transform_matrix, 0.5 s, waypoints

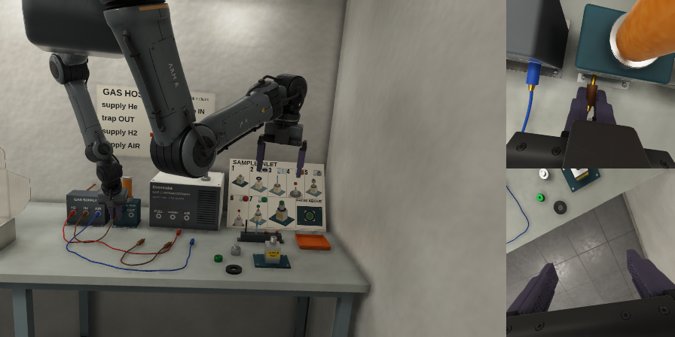R 461 -26 1170, 2 9 -100, 81 -59 -4, 94. L 112 560 861, 14 38 -91, 94 -35 0, 13. Base. Camera -17 -841 1373, 43 88 -21, 90 -43 8
right matrix: 0.591 0.806 0.015 0.461 0.803 -0.590 0.086 -0.026 0.078 -0.038 -0.996 1.170; gripper: 0.094
left matrix: 0.319 0.937 0.141 0.112 0.855 -0.349 0.385 0.560 0.410 -0.002 -0.912 0.861; gripper: 0.013
base: 0.000 0.000 0.000

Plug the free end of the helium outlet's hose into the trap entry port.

left matrix: 0.319 0.937 0.142 0.121 0.855 -0.350 0.384 0.583 0.409 -0.001 -0.912 0.866; gripper: 0.000
